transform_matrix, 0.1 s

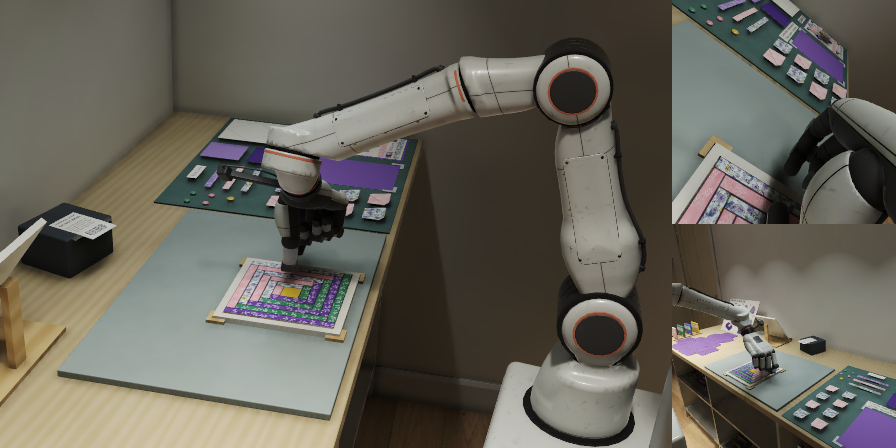R 569 -90 38, 0 -1 -100, 11 -99 0, 19, tips 24 37 155, 24 93 157, 9 61 98, -14 58 85, -31 57 78. Base. Camera 101 1226 782, 26 -86 -43, -95 -32 6
matrix: 0.994 0.111 -0.005 0.569 0.111 -0.994 -0.006 -0.090 -0.005 0.005 -1.000 0.038; gripper: 0.019; thumb: 0.024 0.037 0.155; index: 0.024 0.093 0.157; middle: 0.009 0.061 0.098; ring: -0.014 0.058 0.085; little: -0.031 0.057 0.078
base: 0.000 0.000 0.000

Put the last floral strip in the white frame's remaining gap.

matrix: 0.994 0.112 -0.004 0.558 0.112 -0.994 -0.006 -0.087 -0.005 0.005 -1.000 0.070; gripper: 0.026; thumb: 0.024 0.034 0.155; index: 0.023 0.099 0.156; middle: 0.008 0.062 0.104; ring: -0.014 0.057 0.089; little: -0.030 0.057 0.082
